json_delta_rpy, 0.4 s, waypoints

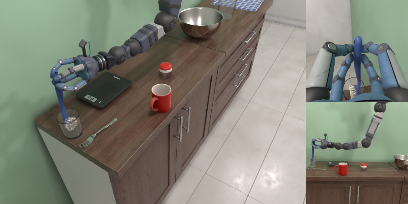R 608 -120 241, 98 -19 7, -9 -70 -71, 19, tips 0 -17 144, 17 3 144, 1 18 144, -17 -1 144. Base. Camera 981 545 735, -60 -45 -66, -57 82 -4

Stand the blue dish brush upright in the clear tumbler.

{"arm": {"position": {"x": 0.0, "y": -0.2, "z": -18.9}, "rotation": {"roll": 0.0, "pitch": 0.1, "yaw": 0.0}, "grip": 0.03, "thumb": {"thumb_x": 1.0, "thumb_y": 9.8, "thumb_z": -5.0}, "index": {"index_x": -10.9, "index_y": -12.1, "index_z": -6.0}, "middle": {"middle_x": -11.0, "middle_y": -9.2, "middle_z": -4.3}, "ring": {"ring_x": 13.0, "ring_y": 10.7, "ring_z": -7.0}}, "base": {"forward": -0.1, "left": 0.0, "turn_left": 0.0}}
